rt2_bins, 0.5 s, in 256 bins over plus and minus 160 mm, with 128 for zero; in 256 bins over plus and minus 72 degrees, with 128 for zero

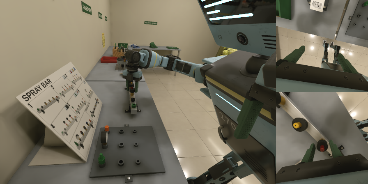R 466 -443 948, -1 0 -100, -87 48 1, 47. L 316 245 1147, 0 0 -100, 0 -100 0, 110. Base. Camera 521 351 1303, -11 -90 -42, -99 10 4

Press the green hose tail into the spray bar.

0 129 131 155 128 128 130 147 128 128 128 128 128 128 0 128 128 128
